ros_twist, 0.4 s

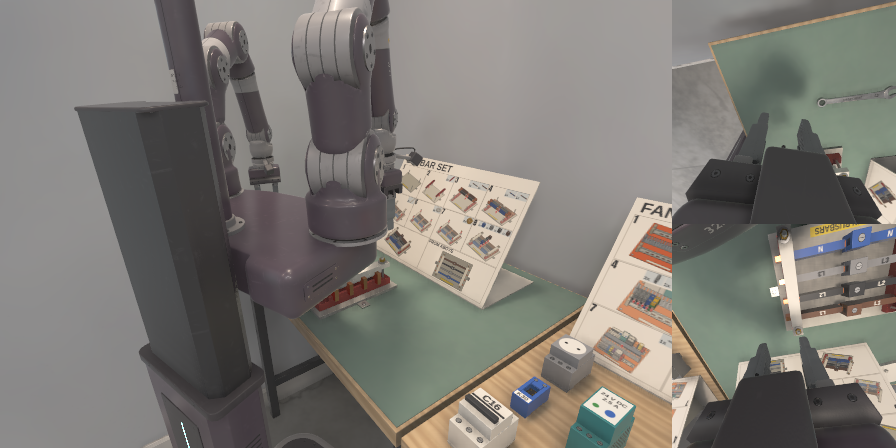R 265 -120 1052, 0 0 -100, 34 94 0, 42. L 347 356 987, 0 0 -100, 76 -65 0, 42. Base. Camera -376 -527 1361, 71 59 -38, 62 -78 -6

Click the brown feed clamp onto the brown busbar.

finished: true
